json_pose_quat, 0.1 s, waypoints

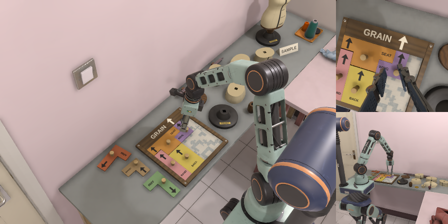R 484 -131 73, 12 8 -99, 50 -87 -1, 32. Base. Camera -40 602 1284, 40 -48 -78, -76 -65 0
{"arm": {"position": [0.484, -0.131, 0.073], "rotation": [0.022, -0.964, -0.258, -0.067], "gripper": 0.032}, "base": [0.000, 0.000, 0.000]}

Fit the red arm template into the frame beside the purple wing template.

{"arm": {"position": [0.504, -0.092, 0.081], "rotation": [0.019, -0.972, -0.222, -0.078], "gripper": 0.041}, "base": [0.000, -0.001, 0.000]}
